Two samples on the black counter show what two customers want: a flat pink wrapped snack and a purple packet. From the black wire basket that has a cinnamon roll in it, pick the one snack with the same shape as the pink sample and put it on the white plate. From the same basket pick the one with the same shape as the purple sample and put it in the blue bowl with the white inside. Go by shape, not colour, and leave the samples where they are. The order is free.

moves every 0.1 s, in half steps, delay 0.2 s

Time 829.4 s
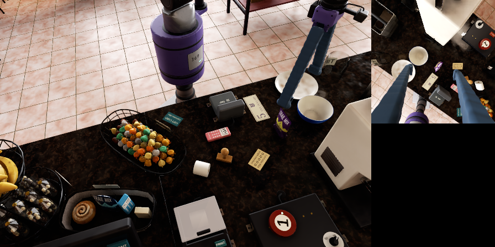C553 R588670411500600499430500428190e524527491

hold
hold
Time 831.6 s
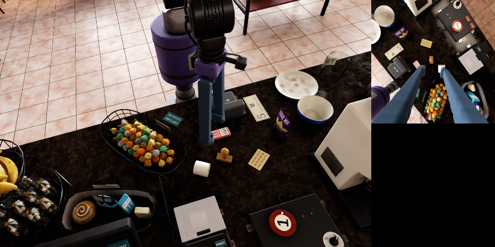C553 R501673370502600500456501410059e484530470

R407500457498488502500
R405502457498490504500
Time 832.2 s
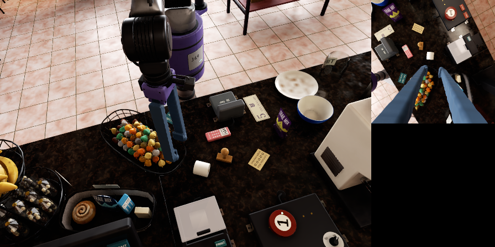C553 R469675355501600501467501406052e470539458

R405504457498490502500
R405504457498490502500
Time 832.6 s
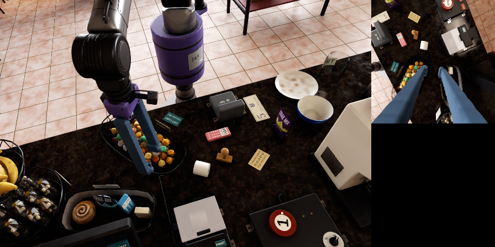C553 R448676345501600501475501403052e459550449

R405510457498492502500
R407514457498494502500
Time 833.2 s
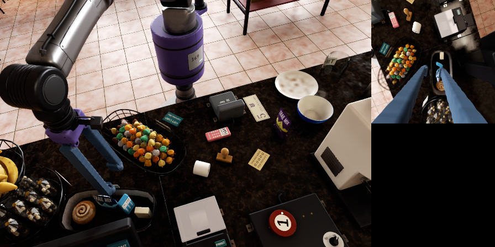C553 R417680330501600501483501402052e441576435

R465528483
R481526491
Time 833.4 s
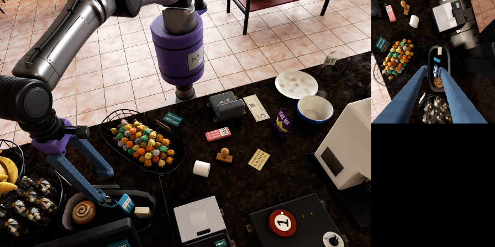C553 R411684327501600501483501401052e437586431

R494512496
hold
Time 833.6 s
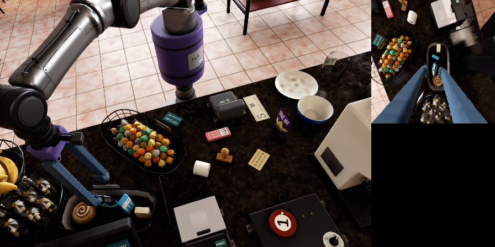C553 R409687326501600501483501401052e436589430

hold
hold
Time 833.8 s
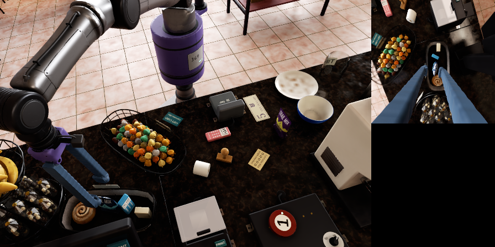C553 R409688326500600500483500401052e436589430

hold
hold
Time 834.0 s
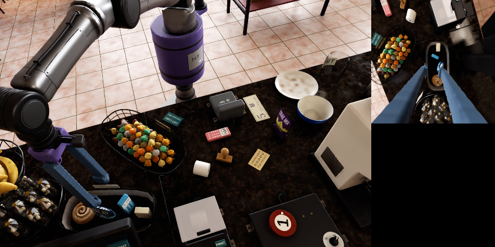C553 R409688326500600500483500401052e436589430

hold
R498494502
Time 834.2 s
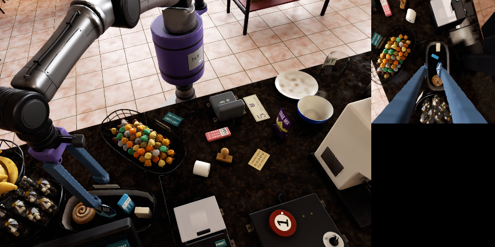C553 R409688326500600500483500401052e436589430

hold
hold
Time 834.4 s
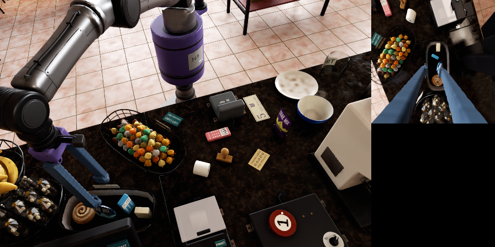C553 R409688326500600500483500401052e436588430

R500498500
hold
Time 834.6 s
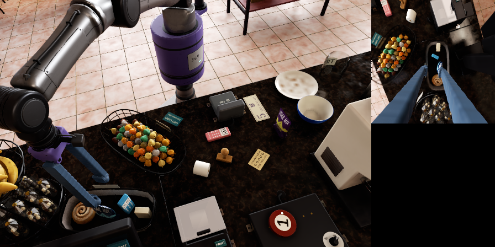C553 R408687326500600500483500401052e436588430

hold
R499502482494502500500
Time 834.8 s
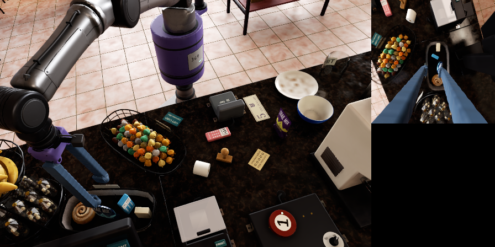C553 R409687326500600500483500401052e436588430

R497508462490508503500
R497520452488510503500
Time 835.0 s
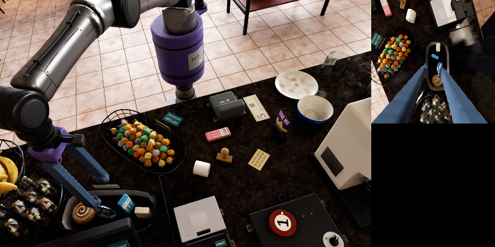C553 R409688324500600499483499402052e437588430

R497536452488510503500
R498544472492506503500
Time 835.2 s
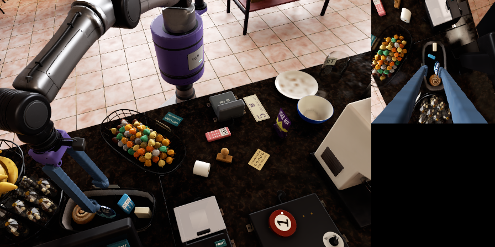C553 R408690319499600495479495402052e437590429

R499544490494504500500
R498536498
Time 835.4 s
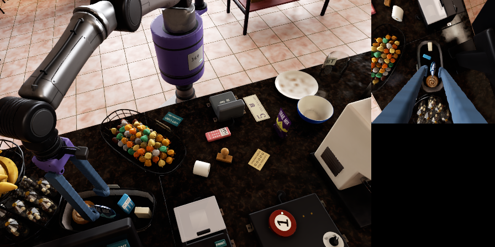C553 R408696316498600492476492403052e437591429

R498528500
R500522500
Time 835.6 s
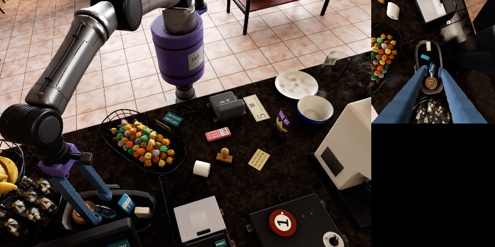C553 R408700315498600491475491404052e437590429

R500514502
R498504502
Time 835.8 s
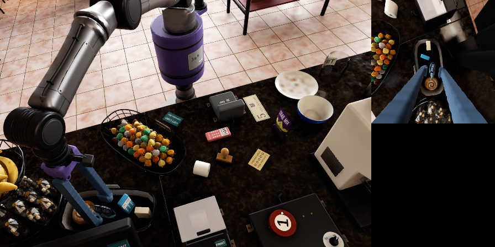C553 R408703315498600491475491404052e437590429

hold
hold
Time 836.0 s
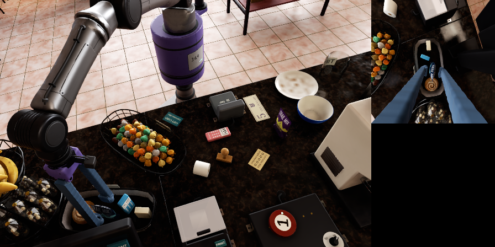C553 R408704315498600491475490404052e437589430

R500498500500500500460
R500498500500500500460
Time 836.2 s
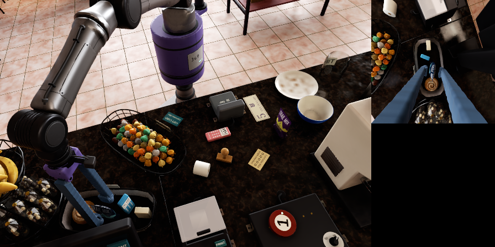C553 R408704315498600491475490404052e437589430

R500498502500500500460
R498496502500500500472
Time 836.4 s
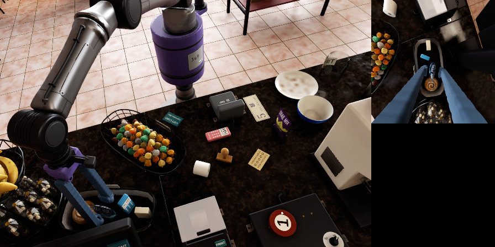C553 R408704315498600491475490404036e437589429

hold
hold
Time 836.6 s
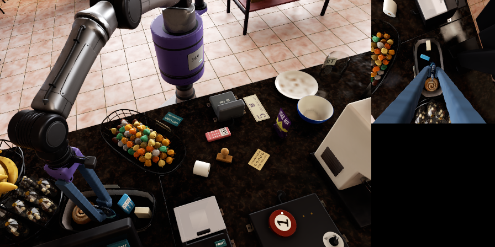C553 R408704315498600491475490404018e437589429

hold
hold
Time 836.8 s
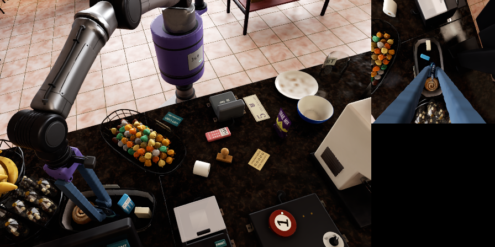C553 R408704315498600491475490404015e437589429

hold
hold
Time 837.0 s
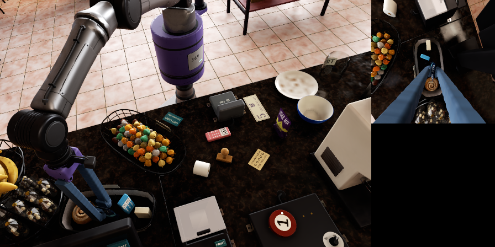C553 R408704315498600491475490404013e437589429

R500474502
R500448500
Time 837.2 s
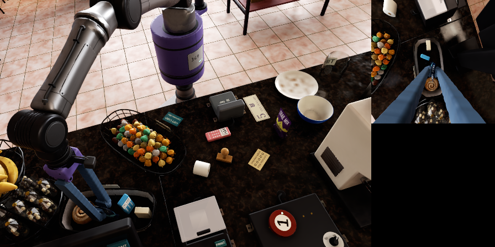C553 R408704315498600491475490404013e437589429

R500420502
R500408502
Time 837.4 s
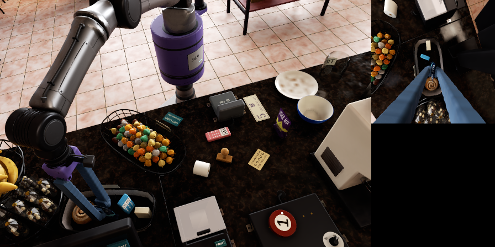C553 R408699315498600490475490404013e438588430

R502406504
R504416504
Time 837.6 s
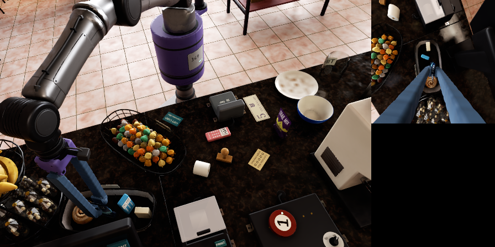C553 R408689315498599490475490404012e438587430

R511426507
R527440516
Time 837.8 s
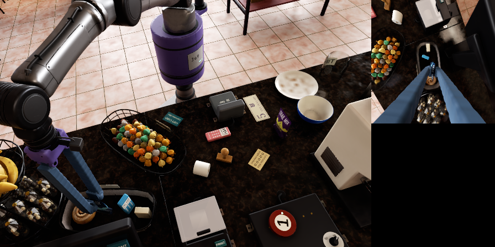C553 R409679315498599490475490404012e438588430

R542450525
R550454528
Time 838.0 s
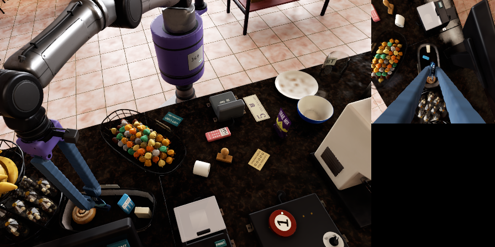C553 R411673317498600490475490404012e439586431

R563464534
R577472541
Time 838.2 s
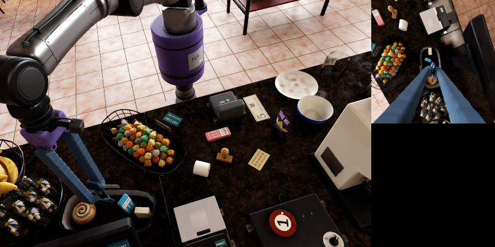C553 R417668320498600490475490404012e443576434

R588476546
R594482549
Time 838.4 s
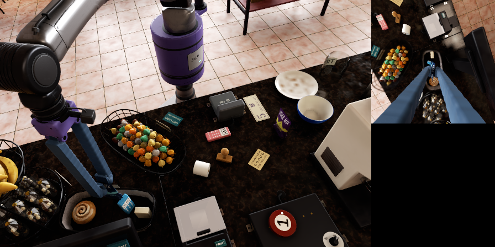C553 R425666324498600490475490404012e448564440

R594488549
R596492551
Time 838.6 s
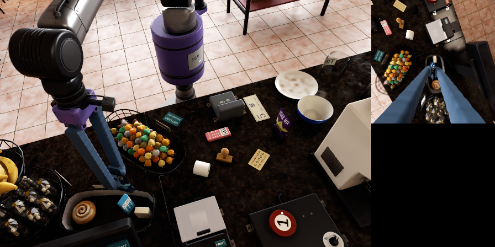C553 R436664329497599490475489404012e455554447

R596496549
R594496549
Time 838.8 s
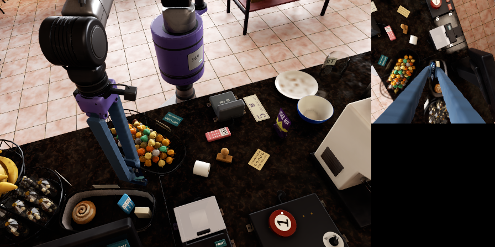C553 R447663335497599490475489404012e461546453

R594496549
R594496549
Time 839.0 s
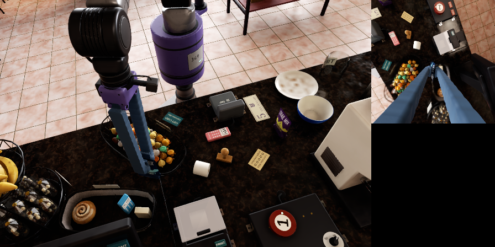C553 R457663340497599490475489404012e466540458

R596496549
R596496549
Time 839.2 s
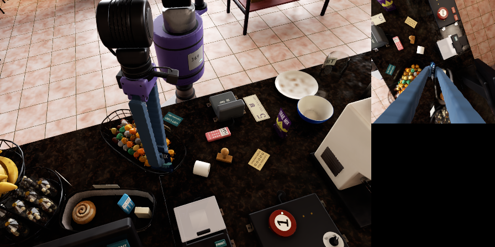C553 R468663345497599490475489404012e471536462

R596496549
R594496549
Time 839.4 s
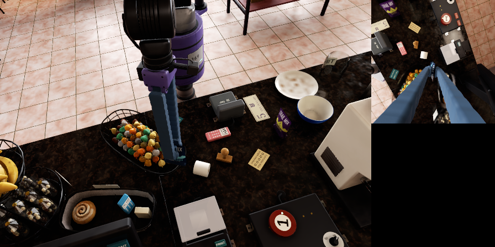C553 R479663351497599490475489404012e476532467

R594496549
R594496549
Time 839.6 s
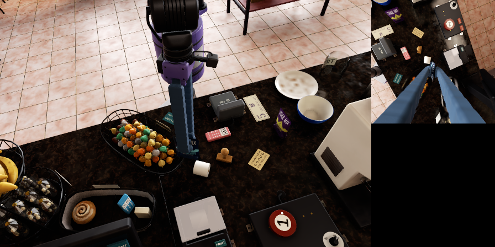C553 R490663356497599490475489404012e481529471

R594496549
R596496549
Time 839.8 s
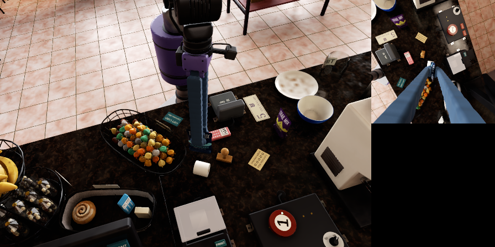C553 R500663362497599490475489404012e486527475

R596498549502500498500
R596496549
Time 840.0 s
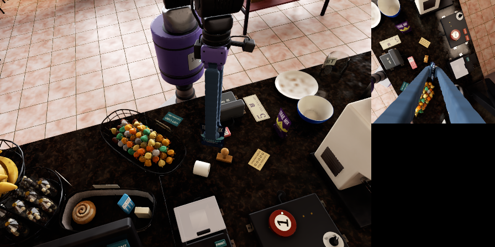C553 R511663367497599490475489404012e490525478

R594496549
R594496549
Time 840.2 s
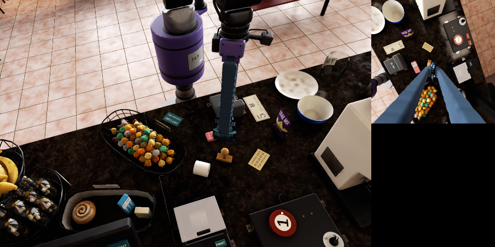C553 R522663373497599490475489404012e495523481

R594498549
R594498547
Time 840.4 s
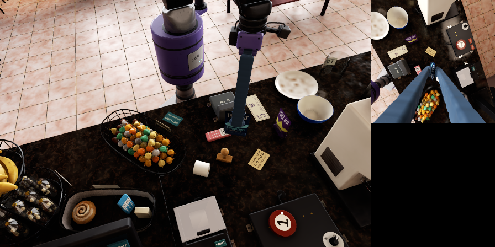C553 R533663378497599490475489404012e500522484

R594496547
R596496549
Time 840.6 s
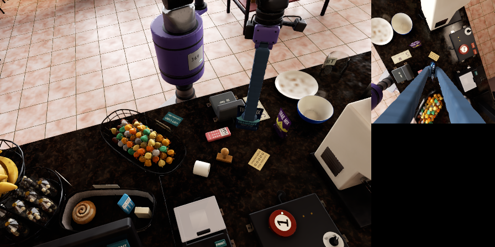C553 R543663384497599490475489404012e504522487

R596496549
R594496547
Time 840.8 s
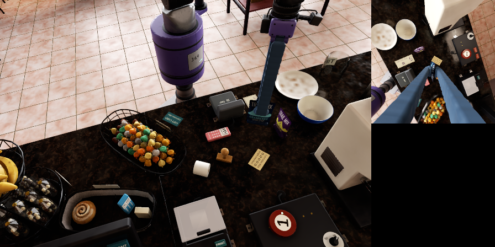C553 R554663389497599490475489404012e509522489

R594498549
R596498551
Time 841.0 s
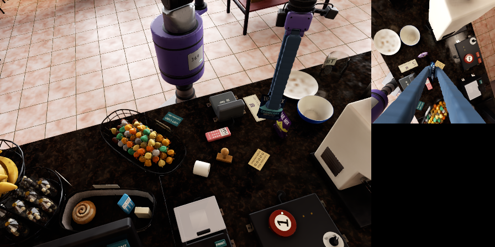C553 R565663394497599490475489404012e513522491

R596496549
R594496547502498498500
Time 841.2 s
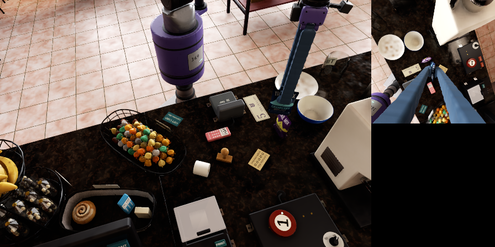C553 R575663400497599490475490404012e518523493

R594502549
R596508549
